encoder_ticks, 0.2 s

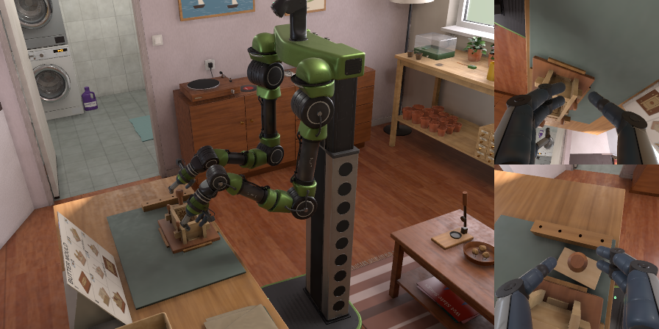R joints -19 -7 119 -28 -67 160, 507 -217 966, 25 -59 -77, -91 -41 2, 59, tips 0 -38 145, 12 37 146, -12 37 146. L joints -5 1 124 -1 -81 -145, 519 137 1002, 13 -37 -92, 93 38 -3, 33, tips 0 26 146, 12 -25 146, -12 -25 147. Torso joints 679. Base. Camera 746 1570 1996, -26 -84 -47, -94 32 -5
1829,1970,3405,1727,1287,3865,59,0,-38,145,12,37,146,-12,37,146,1996,2054,3460,2040,1130,403,33,0,26,146,12,-25,146,-12,-25,147,679,0,0,2048

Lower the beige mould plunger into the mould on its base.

1827,1965,3378,1715,1311,3888,49,0,-33,145,12,32,146,-12,32,146,1996,2054,3460,2040,1130,403,33,0,25,146,12,-25,146,-12,-25,147,679,0,0,2048
